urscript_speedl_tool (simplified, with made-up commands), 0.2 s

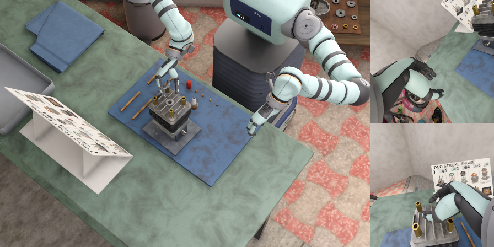R -74 1446 919, 28 64 -71, -93 0 -37, 14, tips 12 21 104, 13 58 105, 6 36 62. L 206 1434 777, 0 100 -1, 74 0 67, 34, tips 13 -16 104, 17 -63 105, 4 -63 105. Base. Camera 1719, -2 87 48, 100 2 0

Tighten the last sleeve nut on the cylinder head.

right: speedl(in_tool([0.023, -0.096, 0.038, 0.52, -0.01, -0.45]), a=5)
right: rq_move(213)
right: set_thumb([0.000, 0.000, 0.000])
right: set_index([0.000, 0.000, 0.000])
right: set_middle([0.000, 0.000, 0.000])
left: speedl(in_tool([0.000, 0.000, 0.000, 0.00, 0.00, 0.00]), a=5)
left: rq_move(147)
left: set_thumb([0.000, 0.000, 0.000])
left: set_index([0.000, 0.000, 0.000])
left: set_middle([0.000, 0.000, 0.000])
set_base([0.000, 0.000, 0.00])
